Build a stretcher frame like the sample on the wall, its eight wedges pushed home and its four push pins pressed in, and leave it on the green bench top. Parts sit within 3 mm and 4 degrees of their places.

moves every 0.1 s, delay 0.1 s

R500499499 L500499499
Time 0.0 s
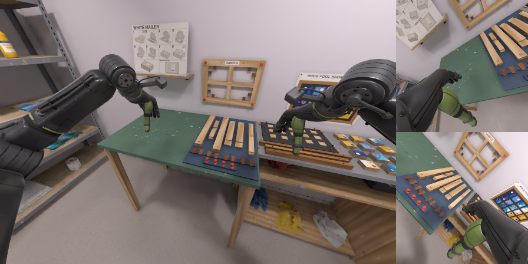C533 R571565334500600500506500600096t515488623i521606624m504606625r487607622l472604602e621555268 L454566365500600499495499400096t515512623i521394624m504394625r487393622l472396602e399551297

R500496499 L499497499
R499491499e500492500 L499491499e500492500
R499483499e500484500 L500482499e500484500
R499476499e499479501 L500475499e501478501
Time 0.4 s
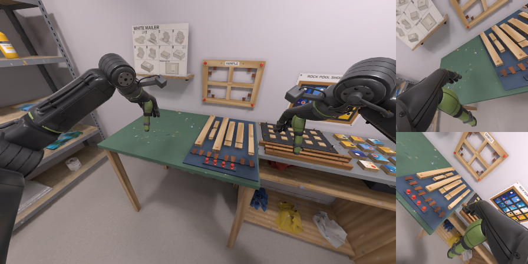C533 R571565334500600500506500600096t515488623i521606624m504606625r487607622l472604602e621556269 L454566365500600499495499400096t515512623i521394624m504394625r487393622l472396602e399552297

R500472499e499477502 L499473499e502476501
R500475499e499478501 L499475499e501478500
R499482498e500483500 L500482499e500483500
R499482498e500483500 L500483499e500483500
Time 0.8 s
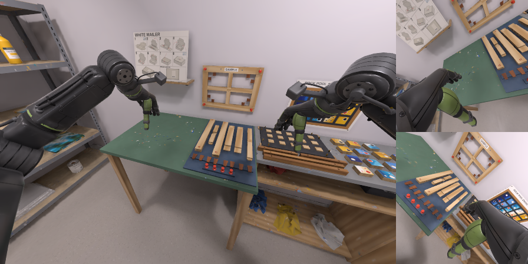C533 R571563334500600500506500600096t515488623i521606624m504606625r487607622l472604602e621555269 L454564365500600499495499400096t515512623i521394624m504394625r487393622l472396602e399551297

R500481499e500482500 L500481499e500483500
R500481499e500483500 L499481498e500483500
R500482499e500484501 L500483498e500484500
R500483499e500483500 L499483499e500483500
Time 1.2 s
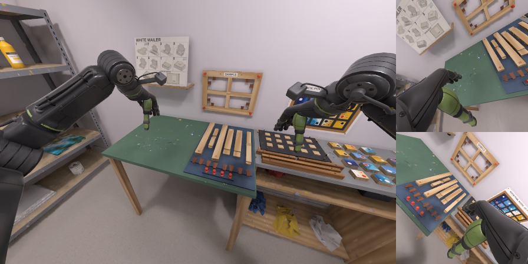C533 R571563334500600500506500600096t515488623i521606624m504606625r487607622l472604602e621555269 L454564364500600499495499400096t515512623i521394624m504394625r487393622l472396602e399551297

R499487499e501485499 L499487499e499486500
Re501491499 Le499492500
L500498499
hold
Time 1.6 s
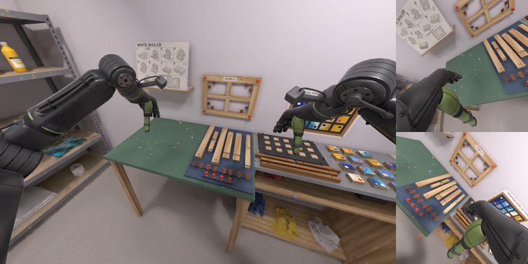C533 R571565334500600500506500600096t515488623i521606624m504606625r487607622l472604602e621555268 L454567364500600499495499400096t515512623i521394624m504394625r487393622l472396602e399551297

hold
hold
L488499493
L475499487
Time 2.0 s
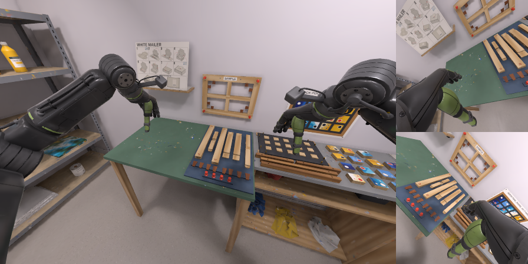C533 R571565334500600500506500600096t515488623i521606624m504606625r487607622l472604602e621555268 L454566364500600499495499400096t515512623i521394624m504394625r487393622l472396602e399551297

L462499481
L455499477501500500500
L452499476
L454499477500501500500
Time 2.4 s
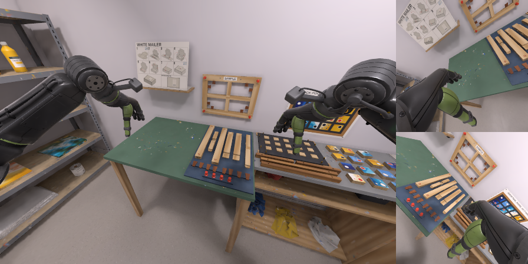C533 R571565334500600500506500600096t515488623i521606624m504606625r487607622l472604602e621555268 L437566356500600500495500400096t515512623i521394624m504394625r487393622l472396602e388554288

L464499481
L475499487500500500500
L488498493
hold
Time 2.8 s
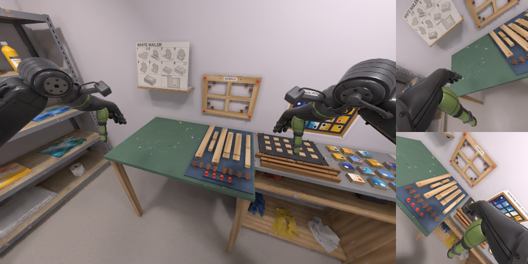C533 R571565334500600500506500600096t515488623i521606624m504606625r487607622l472604602e621555269 L423566350500600500495500400096t515512623i521394624m504394625r487393622l472396602e378556276

L500499499
hold
L500499499
R499499498500500501500
R497501498499500502500
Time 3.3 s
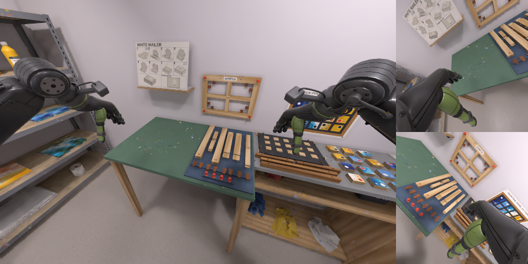C533 R571565334500600500506500600096t515488623i521606624m504606625r487607622l472604602e621555268 L422566349500600500495500400096t515512623i521394624m504394625r487393622l472396602e377556275

R494503497498501505500
R490505495497501508500
R487507493496502510500e503502496
R484508492494502513500e502502497
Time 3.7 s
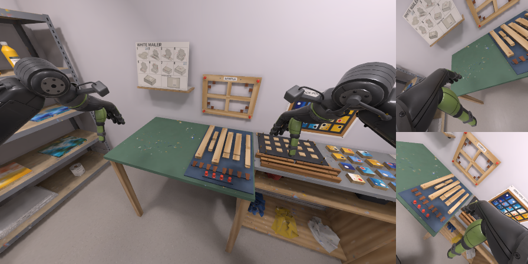C533 R567567333491600497507504600096t515488623i521606624m504606625r487607622l472604602e621556268 L422566350500600500495500400096t515512623i521394624m504394625r487393622l472396602e377556275

R480509490492503516500e502503497
R477509488490505518500e502503497
R475509486488506520500e503505496
R473507484486507523500e502505496
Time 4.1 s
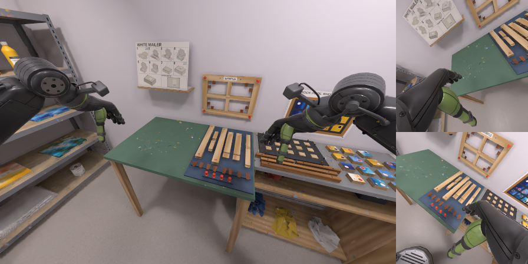C533 R557571328467593486510519598096t515488623i521606624m504606625r487607622l472604602e622557267 L422566350500600500495500400096t515512623i521394624m504394625r487393622l472396602e377556275

R471505482483509525500e503506495
R471502481479511526500e503506494
R470498480476512528500e503507495
R471495481472514529500e503507495
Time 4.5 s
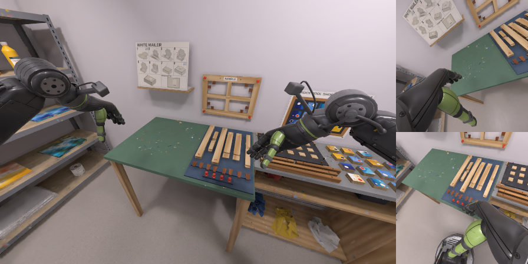C533 R543573321432567471510549587096t515488623i521606624m504606625r487607622l472604602e624560265 L422567350500600500495500400096t515512623i521394624m504394625r487393622l472396602e377556275

R473490482468516529500e503507494
R476486484464517529500e504507492
R480482488460519529500e504507491
R484480493456519528500e503506493
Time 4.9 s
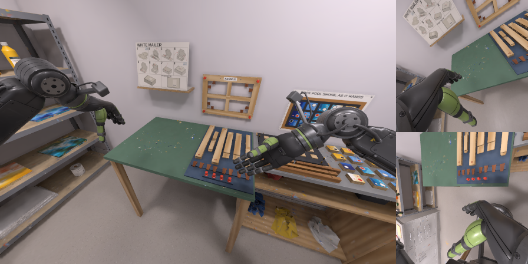C533 R530567314405514471497586551096t515488623i521606624m504606625r487607622l472604602e625563262 L422567350500600500495500400096t515512623i521394624m504394625r487393622l472396602e377557275

R488480498452519528500e504506492 Le499499499
R494481504447519528500e504507490
R499483510444518527500e504507490
R504487516442517527500e504506490
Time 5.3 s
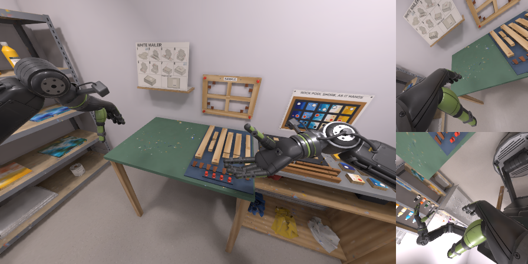C533 R525556316407464510463592486096t515488623i521606624m504606625r487607622l472604602e627566258 L422567350500600500495500400096t515512623i521394624m504394625r487393622l472396602e377556275

R508489523441517528500
R512493528440516528500
R515500530441515528500
R517506533442516529500
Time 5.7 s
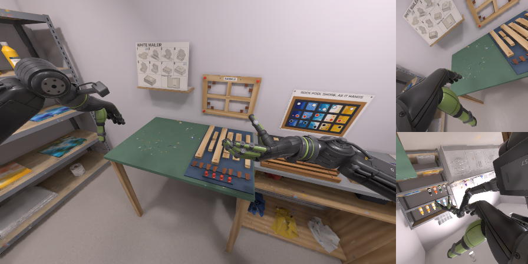C533 R530553329435465567424530442096t515488623i521606624m504606625r487607622l472604602e628568254 L422567350500600500495500400096t515512623i521394624m504394625r487393622l472396602e377556275

R518504537450518528500
R517497541463520522500e497501508
R515492541475521515500e495499514
R514492536480521510500
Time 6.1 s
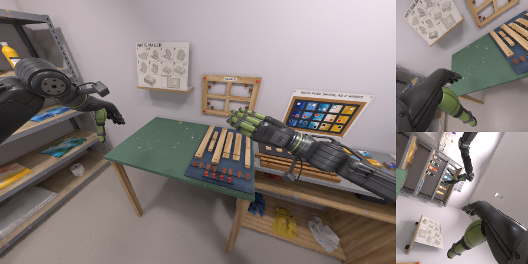C533 R539555347465501594413464468096t515488623i521606624m504606625r487607622l472604602e628570255 L422567350500600500495500400096t515512623i521394624m504394625r487393622l472396602e377556275

R513496529479519508500
R511501523479516506500e492502516
R509505517479514505500e492501516
R506510510478512504500e492501515
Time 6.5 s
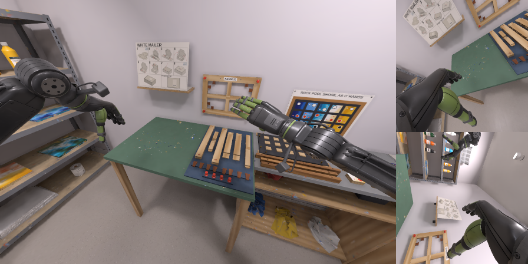C533 R545556360489529595414449505096t515488623i521606624m504606625r487607622l472604602e625570261 L422567350500600500495500400096t515512623i521394624m504394625r487393622l472396602e377556275

R504513504477510503500e492500515
R502515498477508501500e492500514
R501517493477507500500e492500513
R504517489476507502500e494498510
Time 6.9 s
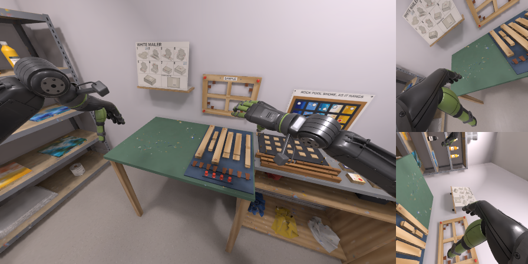C533 R547564361500560580419453535096t515488623i521606624m504606625r487607622l472604602e622570267 L422566350500600500495500400096t515512623i521394624m504394625r487393622l472396602e377556275

R510520486474508504500e497497505
R515520483473511505500
R518518482474513506500
R518518481475513506500
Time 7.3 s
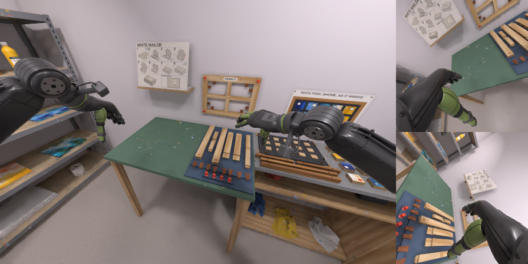C533 R552574354504586551429467562096t515488623i521606624m504606625r487607622l472604602e621569269 L422567350500600500495500400096t515512623i521394624m504394625r487393622l472396602e377555274

R516514481478512506500
R514511481480512505500
R512509482482510503500
R510506483485508502500
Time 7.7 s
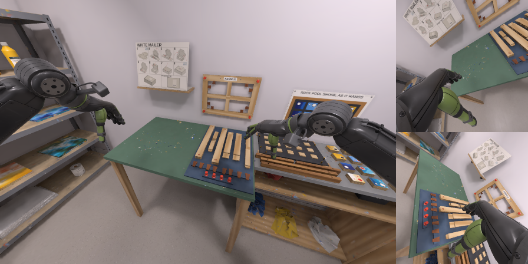C533 R558581345502598520444485582096t515488623i521606624m504606625r487607622l472604602e622567268 L422567350500600500495500400096t515512623i521394624m504394625r487393622l472396602e377556274

R508504486488507502500
R506502488491506501500
R505502491493504501500
R503501494496503501500
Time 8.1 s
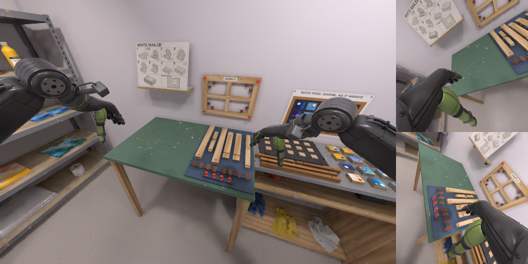C533 R561583338501600503453498588096t515488623i521606624m504606625r487607622l472604602e622566267 L422567350500600500495500400096t515512623i521394624m504394625r487393622l472396602e377556275

R502500497
hold
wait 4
R500498498
hold
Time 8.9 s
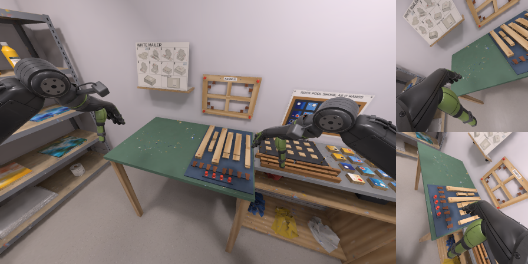C533 R562583337500600500455500589096t515488623i521606624m504606625r487607622l472604602e622566267 L422567350500600500495500400096t515512623i521394624m504394625r487393622l472396602e377556275

hold
hold
B502501500
B506505501
B513511503
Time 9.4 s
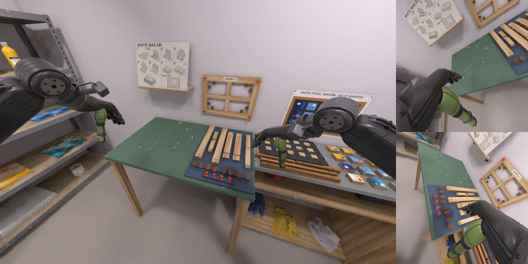C533 R562583337500600501455499589096t515488623i521606624m504606625r487607622l472604602e622566267 L422567350500600500495500400096t515512623i521394624m504394625r487393622l472396602e377556275

B520517505
R496499502499500499500 B526522506
B532527507
B538532508
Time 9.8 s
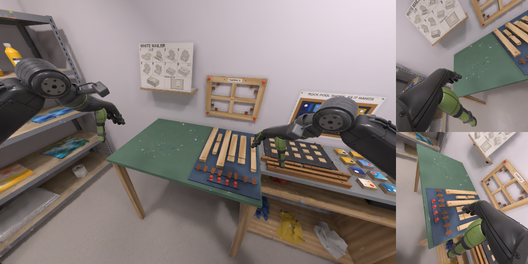C533 R561583338500600500455500589096t515488623i521606624m504606625r487607622l472604602e621566268 L422566350500600500495500400096t515512623i521394624m504394625r487393622l472396602e376556275

B542536509
B545539510
B548541511
B551543512
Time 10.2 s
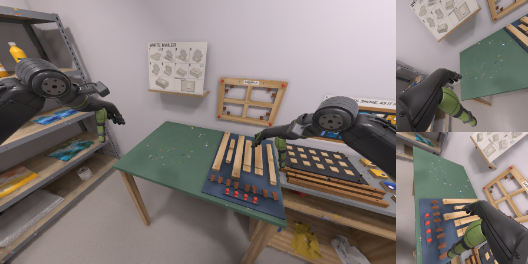C533 R562583337500600500455500589096t515488623i521606624m504606625r487607622l472604602e622566267 L422567350500600500495500400096t515512623i521394624m504394625r487393622l472396602e377556275

B553545512
B554545512
R499499499 B553545512
B551544512
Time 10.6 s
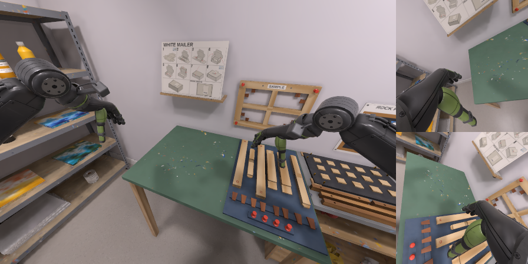C533 R562583337500600500455500589096t515488623i521606624m504606625r487607622l472604602e622566267 L422567350500600500495500400096t515512623i521394624m504394625r487393622l472396602e377556275

B549542511
B547540510
B543536510
B539533509
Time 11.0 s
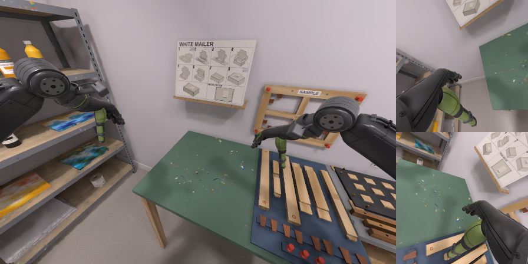C533 R562583337500600500455500589096t515488623i521606624m504606625r487607622l472604602e623566266 L422567349500600500495500400096t515512623i521394624m504394625r487393622l472396602e377555274

B534529508
B528524506
B522518505
B516513503
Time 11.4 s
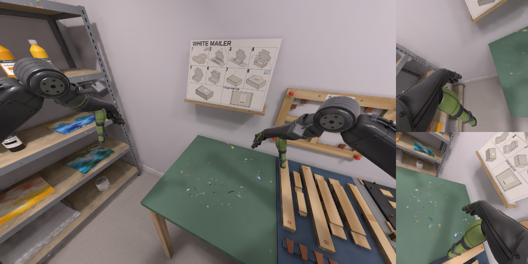C533 R562583337501600500455501589096t515488623i521606624m504606625r487607622l472604602e623566266 L423567349500600500495500400096t515512623i521394624m504394625r487393622l472396602e378555273

B509508502
hold
hold
hold
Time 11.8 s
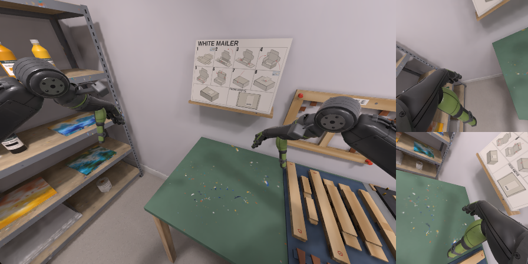C533 R562583336500600500455500589096t515488623i521606624m504606625r487607622l472604602e623566265 L423567349500600500495500400096t515512623i521394624m504394625r487393622l472396602e377555273

hold
hold
hold
hold
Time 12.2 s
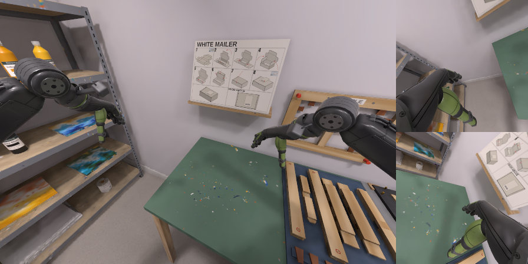C533 R562583337500600500455500589096t515488623i521606624m504606625r487607622l472604602e622566267 L422567350500600500495500400096t515512623i521394624m504394625r487393622l472396602e377556275

hold
hold
hold
hold
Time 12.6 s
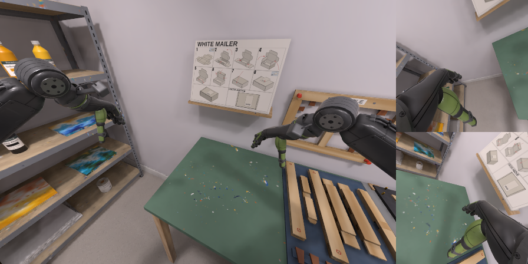C533 R562583337500600500455500589096t515488623i521606624m504606625r487607622l472604602e622566267 L422567349500600500495500400096t515512623i521394624m504394625r487393622l472396602e377556275

Ri501500500r500495501
Rm501500500r500472499l501485506
Ri502500500m502500500r501440477l505454502
Rr502441452l507437478
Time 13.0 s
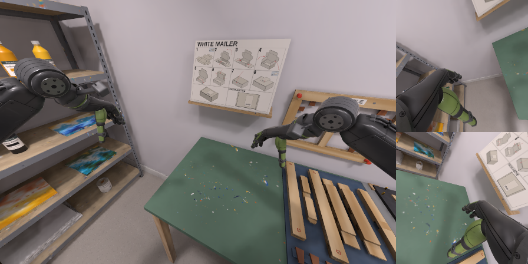C533 R562583337500600500455500589096t515488623i522606624m504606625r487588622l472595606e622566267 L422567350500600500495500400096t515512623i521394624m504394625r487393622l472396602e377556274

Rr505466447l506453454
Rr503492468l504481458
Rr500500489l501499477
Rr500500497
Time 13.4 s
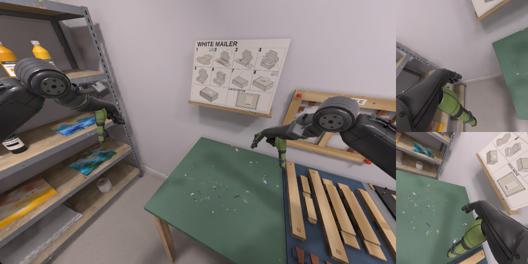C533 R562583337500600500455500589096t515488623i523606624m506606625r491540568l478538564e622566267 L422567350500600500495500400096t515512623i521394624m504394625r487393622l472396602e377556275

R503502499500499500500t500509501i501487501m500490500l500500497
R509509500500497500500t500512501i501485501m500488500l500500499
R518517500500494500500t500513501i500487500m500488500
R526525500500490500500t500512500i500489500m500488500
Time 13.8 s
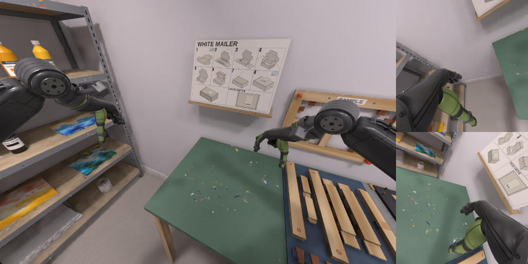C533 R565586338501600500452500588082t515497624i524592625m506596625r490540566l478539560e623566265 L422567350500600500495500400096t515512623i521394624m504394625r487393622l472396602e377556275

R531531501500488501500t500513500i500488500m500488500
R534534502500487501500t500512500i500494500m500488500
R535534502500487500500t500505500i500495500m500495500
R534534502501487500500t500504500i500497500m500495500
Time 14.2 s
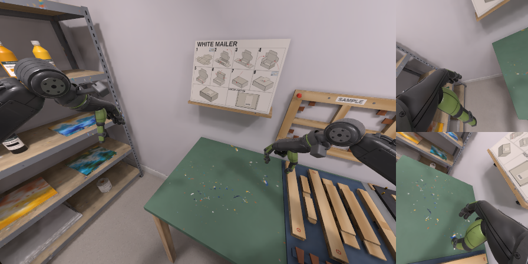C533 R578600339500600499437500578055t515512624i524581625m506582625r490540566l478539560e626570257 L422567350500600500495500400096t515512623i521394624m504394625r487393622l472396602e377556275

R533534501501487500500t500501500i500499500m500499500
R534535501500487500500t501515498i499493499m500491498r500501498l501501498
R534535502500487500500t500504500i500497500m500498500r499500500l501500500
R534534502501487500500t500499500i500500501
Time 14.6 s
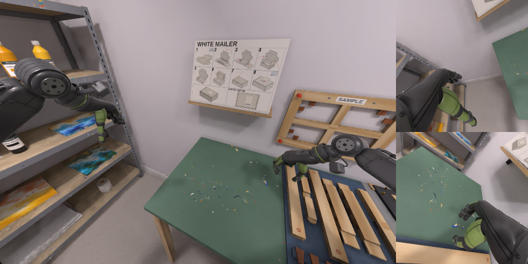C533 R593616340500600499423500564042t516520624i523576625m506576624r490540565l479539559e627574253 L422567350500600500495500400096t515512623i521394624m504394625r487393622l472396602e377556275

R533533502501487500500i500503501r500500501l500500501
R532532502500488500500i500502500
R526529501500490499500
R516523500501493499500e494506511
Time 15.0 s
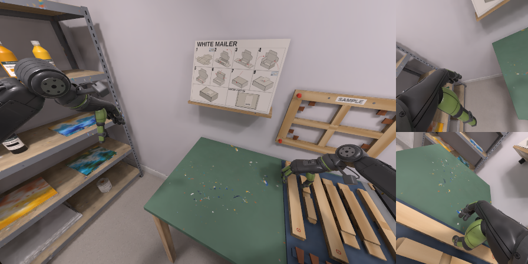C533 R607630341499600499413500549048t515515624i523578626m506578625r490540566l479539560e624580257 L422567350500600500495500400096t515512623i521394624m504394625r487393622l472396602e377556275

R508516499
R503506499500499499500
hold
hold
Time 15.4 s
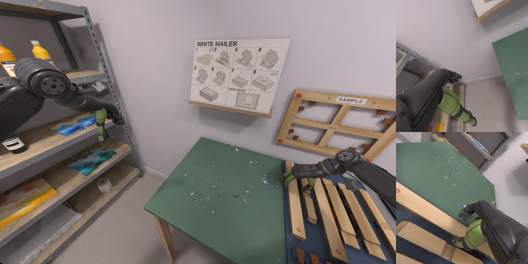C533 R611636341500600500411500545048t515515624i524578626m506578625r490540566l479539560e623582260 L422567349500600500495500400096t515512623i521394624m504394625r487393622l472396602e377556274

hold
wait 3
R500501500501500500500
R500503500
R499504499501500500500
